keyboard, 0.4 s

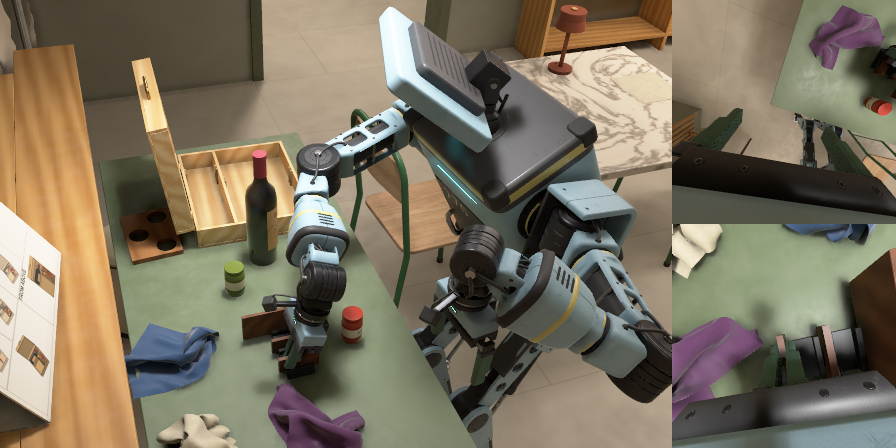R -55 1157 1004, -31 94 -12, -32 1 95, 7. L 231 908 816, 0 100 0, -43 0 90, 110. Base. Camera 1192, 2 62 78, 100 -3 0

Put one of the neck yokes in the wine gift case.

R> r14 s1 x7
